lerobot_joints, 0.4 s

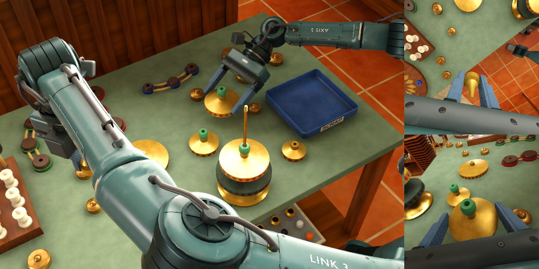R joints 45 40 -48 64 -64 60 -79, 582 -197 59, 27 82 -50, 95 -31 -1, 86. L joints 113 25 -112 55 114 -93 123, 592 224 295, -1 0 -100, -99 -11 1, 27. Torso joints 379. Base. Camera 195 504 891, 35 -54 -77, -87 -49 -5
{"right_j1.pos": 45.1, "right_j2.pos": 40.5, "right_j3.pos": -48.3, "right_j4.pos": 63.9, "right_j5.pos": -63.8, "right_j6.pos": 59.7, "right_j7.pos": -79.5, "right_grip.pos": 79, "left_j1.pos": 113.4, "left_j2.pos": 24.9, "left_j3.pos": -112.3, "left_j4.pos": 55.4, "left_j5.pos": 114.2, "left_j6.pos": -92.9, "left_j7.pos": 123.2, "left_grip.pos": 25, "t1.pos": 379.2, "forward.pos": 0.0, "left.pos": 0.0, "turn_left.pos": 0.0}

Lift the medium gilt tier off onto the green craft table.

{"right_j1.pos": 43.4, "right_j2.pos": 36.7, "right_j3.pos": -47.9, "right_j4.pos": 56.2, "right_j5.pos": -63.1, "right_j6.pos": 59.7, "right_j7.pos": -86.2, "right_grip.pos": 70, "left_j1.pos": 113.4, "left_j2.pos": 25.0, "left_j3.pos": -112.3, "left_j4.pos": 55.4, "left_j5.pos": 114.2, "left_j6.pos": -93.0, "left_j7.pos": 123.2, "left_grip.pos": 0, "t1.pos": 379.3, "forward.pos": 0.0, "left.pos": -0.1, "turn_left.pos": 0.0}
